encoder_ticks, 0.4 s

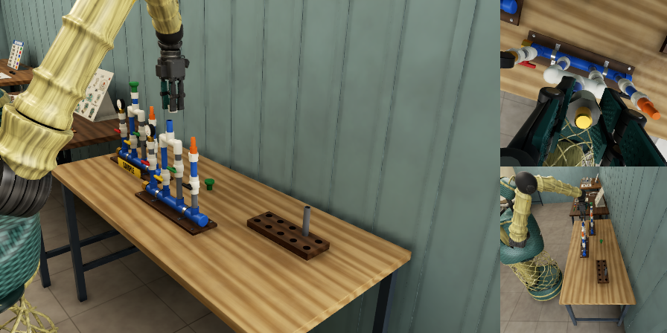R joints 152 13 36 102 -30 -64 51, 682 -31 391, 1 0 -100, -14 -99 0, 29. Torso joints 537. Base. Camera -257 -1084 720, 74 57 -36, 62 -78 3
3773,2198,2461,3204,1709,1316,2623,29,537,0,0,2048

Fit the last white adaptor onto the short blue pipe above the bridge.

3769,2188,2466,3204,1712,1324,2626,20,537,0,0,2048
